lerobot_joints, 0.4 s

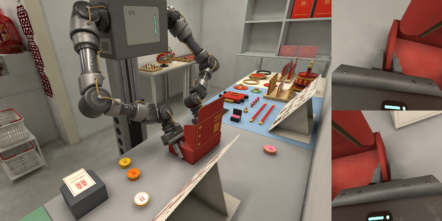R joints 36 23 -94 90 4 -68 90, 480 -108 29, 59 -1 -80, -1 -100 0, 18. L joints 36 25 -93 91 1 -66 92, 481 120 25, 58 0 -81, -1 -100 0, 18. Torso joints 931. Base. Camera 918 -626 577, -65 63 -43, 71 71 -4
{"right_j1.pos": 36.4, "right_j2.pos": 23.0, "right_j3.pos": -94.1, "right_j4.pos": 90.4, "right_j5.pos": 4.3, "right_j6.pos": -67.8, "right_j7.pos": 90.1, "right_grip.pos": 16, "left_j1.pos": 36.4, "left_j2.pos": 24.6, "left_j3.pos": -92.8, "left_j4.pos": 90.6, "left_j5.pos": 0.6, "left_j6.pos": -65.9, "left_j7.pos": 91.6, "left_grip.pos": 16, "t1.pos": 931.0, "forward.pos": 0.0, "left.pos": 0.0, "turn_left.pos": 0.0}

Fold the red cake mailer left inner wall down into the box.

{"right_j1.pos": 35.0, "right_j2.pos": 29.3, "right_j3.pos": -85.9, "right_j4.pos": 100.0, "right_j5.pos": -7.6, "right_j6.pos": -62.9, "right_j7.pos": 89.0, "right_grip.pos": 47, "left_j1.pos": 36.0, "left_j2.pos": 30.7, "left_j3.pos": -86.9, "left_j4.pos": 99.9, "left_j5.pos": -9.4, "left_j6.pos": -60.9, "left_j7.pos": 90.6, "left_grip.pos": 47, "t1.pos": 931.0, "forward.pos": 0.0, "left.pos": 0.0, "turn_left.pos": 0.0}
